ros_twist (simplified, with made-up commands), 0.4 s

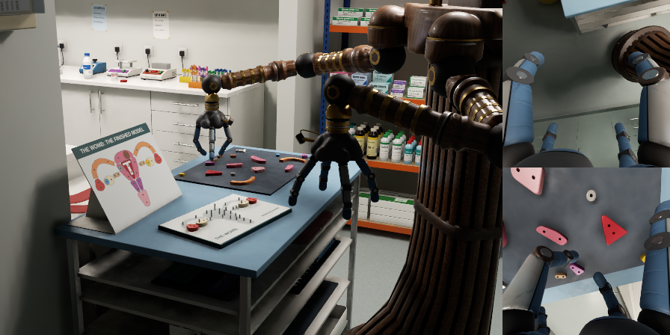R 674 -626 84, -1 1 -100, 99 -14 -1, 48, tips 0 -33 179, 143 0 161, 0 34 179, -146 0 157. L 479 430 234, 0 0 -100, -2 -100 0, 195, tips 0 110 179, 110 0 179, 0 -110 179, -110 0 179. Base. Camera 964 1904 774, -17 -94 -29, -98 17 1

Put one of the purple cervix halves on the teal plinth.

right_twist: {linear: {x: 0.007, y: -0.121, z: -0.043}, angular: {x: 0.01, y: 0.00, z: -0.48}}
right_gripper: {position: 0.047}
right_thumb: {thumb_x: 0.000, thumb_y: 0.000, thumb_z: 0.000}
right_index: {index_x: 0.000, index_y: 0.000, index_z: 0.000}
right_middle: {middle_x: 0.000, middle_y: 0.000, middle_z: 0.000}
right_ring: {ring_x: 0.000, ring_y: 0.000, ring_z: 0.000}
left_twist: {linear: {x: 0.000, y: -0.001, z: 0.000}, angular: {x: 0.00, y: 0.00, z: 0.00}}
left_gripper: {position: 0.195}
left_thumb: {thumb_x: 0.000, thumb_y: 0.000, thumb_z: 0.000}
left_index: {index_x: 0.000, index_y: 0.000, index_z: 0.000}
left_middle: {middle_x: 0.000, middle_y: 0.000, middle_z: 0.000}
left_ring: {ring_x: 0.000, ring_y: 0.000, ring_z: 0.000}
cmd_vel: {linear: {x: 0.000, y: 0.000}, angular: {z: 0.000}}
